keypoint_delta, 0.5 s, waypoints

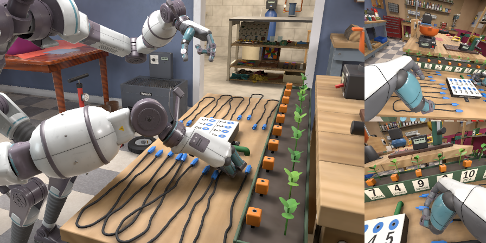R 116 409 716, 43 76 48, 74 0 -67, 0, tips 25 43 132, 27 69 135, 9 54 84. L 60 214 1206, -7 77 -64, -99 0 11, 50, tips 22 -10 153, 21 -106 155, 9 -54 93. Base. Camera 409, 0 37 93, 100 0 0

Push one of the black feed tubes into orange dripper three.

R499477501503500498502500498t500504498i501496498m500501494 L500500500t500500500i501500500m500500500 B500500500
